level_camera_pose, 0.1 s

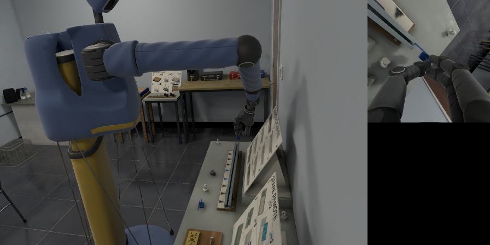R 278 700 1508, -21 90 38, -39 -43 81, 0, tips 0 -6 174, 15 9 178, -15 3 175. Base. Camera 798, -4 37 93, 99 10 0
R570675627479590538461457581000t500500500i500500500m500500500 B500500500

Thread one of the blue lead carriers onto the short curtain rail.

R567678625477590538458456579000t500520488i500480490m500486493
